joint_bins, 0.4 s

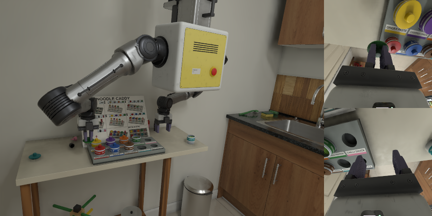R joints 51 28 -108 124 41 -83 115, 241 -69 98, 0 0 -100, -17 -99 0, 68. L joints -17 59 -16 124 46 -82 27, 280 377 115, 0 0 -100, -17 -99 0, 14. Torso joints 546. Base. Camera -695 699 537, 76 -61 -24, -61 -79 8

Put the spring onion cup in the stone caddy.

124 179 110 157 101 143 119 185 163 85 90 139 96 85 151 23 129 128 128 128
